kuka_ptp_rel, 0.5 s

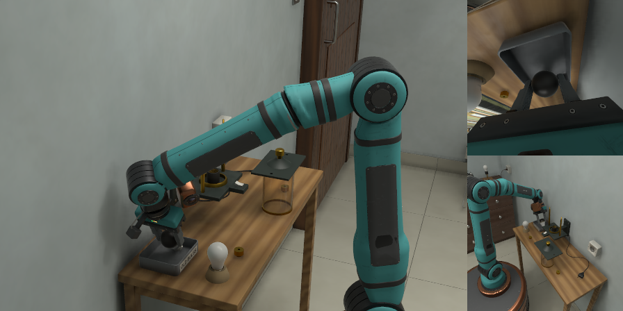R joints -5 1 118 -24 74 125, 587 -42 802, -15 -41 -90, 94 -35 0, 49. Camera 335 1326 1662, 6 -91 -41, -100 -7 1

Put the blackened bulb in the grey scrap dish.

PTP_REL {A1 -0.62, A2 0.89, A3 0.65, A4 3.20, A5 -3.39, A6 0.10}
GRIP(47.2)
